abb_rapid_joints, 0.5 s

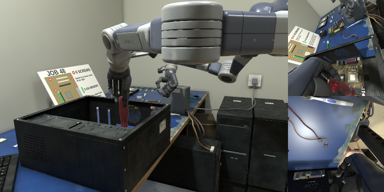R joints 73 58 -61 69 96 -105 132, 479 -352 170, 50 83 -24, -52 6 -85, 8, tips 18 31 106, 18 63 108, 7 44 74, -10 40 66, -21 39 59. L joints 28 90 -90 74 108 -57 -34, 550 24 212, 2 1 -100, -27 96 0, 22, tips 16 -30 124, 22 -65 124, 4 -68 125, -12 -59 120, -28 -65 109. Torso joints 659. Base. Camera 341 743 411, 19 -95 -24, -98 -19 -2
T_ROB_R: MoveAbsJ [72.7,58.4,-60.9,68.5,95.6,-104.7,131.8], vmax, fine, tool0;
T_ROB_R: g_MoveTo 7.8;
T_ROB_R: Set_thumb [17.9,30.7,106.2];
T_ROB_R: Set_index [17.8,63.4,107.8];
T_ROB_R: Set_middle [6.5,43.6,73.8];
T_ROB_R: Set_ring [-9.7,40.2,66.0];
T_ROB_R: Set_little [-21.3,39.0,59.4];
T_ROB_L: MoveAbsJ [27.8,90.3,-90.0,74.5,108.4,-57.4,-33.5], vmax, fine, tool0;
T_ROB_L: g_MoveTo 21.8;
T_ROB_L: Set_thumb [16.1,-29.6,124.0];
T_ROB_L: Set_index [21.8,-65.1,124.4];
T_ROB_L: Set_middle [4.5,-67.6,124.9];
T_ROB_L: Set_ring [-12.4,-58.5,120.1];
T_ROB_L: Set_little [-27.9,-65.0,108.9];
Set_torso [659.1];
Set_base [0.0,0.0,0.0];

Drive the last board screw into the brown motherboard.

T_ROB_R: MoveAbsJ [72.6,58.3,-60.9,68.4,95.5,-104.6,131.5], vmax, fine, tool0;
T_ROB_R: g_MoveTo 8.3;
T_ROB_R: Set_thumb [18.0,30.6,106.2];
T_ROB_R: Set_index [18.4,62.9,107.9];
T_ROB_R: Set_middle [6.5,43.7,73.6];
T_ROB_R: Set_ring [-9.7,40.2,66.2];
T_ROB_R: Set_little [-20.9,39.2,59.0];
T_ROB_L: MoveAbsJ [25.9,105.5,-106.4,90.1,81.8,-42.8,39.2], vmax, fine, tool0;
T_ROB_L: g_MoveTo 6.7;
T_ROB_L: Set_thumb [20.1,-66.7,106.9];
T_ROB_L: Set_index [20.1,-45.4,117.3];
T_ROB_L: Set_middle [5.2,-49.0,116.3];
T_ROB_L: Set_ring [-12.4,-58.4,120.0];
T_ROB_L: Set_little [-27.8,-65.6,108.9];
Set_torso [662.5];
Set_base [0.0,-0.1,0.0];
